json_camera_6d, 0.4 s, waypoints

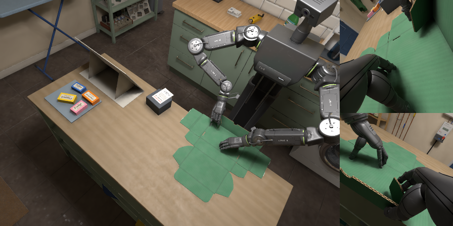R 303 40 1289, 8 77 63, -53 57 -63, 41, tips 13 16 105, 18 78 105, 3 61 105, -10 59 102, -23 88 86. L 344 194 1232, -12 58 80, 97 22 -1, 81, tips 13 9 104, 17 -87 105, 2 -90 103, -11 -90 102, -24 -88 86. Base. Camera 1918, 12 -58 -81
{"right": {"position": [0.303, 0.040, 1.289], "rotation": [0.845, 0.280, -0.455, -0.527, 0.572, -0.629], "gripper": 0.041, "thumb": [0.013, 0.016, 0.105], "index": [0.018, 0.078, 0.105], "middle": [0.003, 0.061, 0.105], "ring": [-0.010, 0.059, 0.102], "little": [-0.023, 0.088, 0.086]}, "left": {"position": [0.344, 0.194, 1.232], "rotation": [0.188, -0.782, 0.594, 0.975, 0.223, -0.014], "gripper": 0.081, "thumb": [0.013, 0.009, 0.104], "index": [0.017, -0.087, 0.105], "middle": [0.002, -0.090, 0.103], "ring": [-0.011, -0.090, 0.102], "little": [-0.024, -0.088, 0.086]}, "base": [0.000, 0.000, 0.000]}

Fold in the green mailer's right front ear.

{"right": {"position": [0.306, 0.041, 1.290], "rotation": [0.845, 0.282, -0.454, -0.528, 0.569, -0.630], "gripper": 0.001, "thumb": [0.016, 0.048, 0.092], "index": [0.017, 0.058, 0.105], "middle": [0.004, 0.051, 0.102], "ring": [-0.010, 0.064, 0.102], "little": [-0.023, 0.086, 0.087]}, "left": {"position": [0.345, 0.200, 1.242], "rotation": [0.177, -0.791, 0.586, 0.981, 0.193, -0.036], "gripper": 0.080, "thumb": [0.012, 0.009, 0.103], "index": [0.017, -0.087, 0.105], "middle": [0.003, -0.089, 0.105], "ring": [-0.011, -0.090, 0.102], "little": [-0.024, -0.088, 0.085]}, "base": [0.000, 0.000, 0.000]}
